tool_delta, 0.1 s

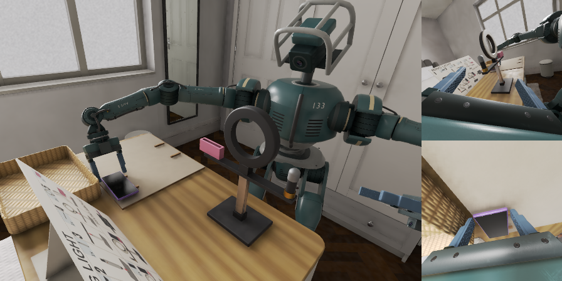R -328 502 696, 32 88 -34, 74 -1 67, 79. L 377 330 415, -92 -9 38, 28 53 80, 110. Base. Camera 1334, 2 45 89, 100 -4 0

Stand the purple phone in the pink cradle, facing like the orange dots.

R504500507 L500500500500500500500 B500500500
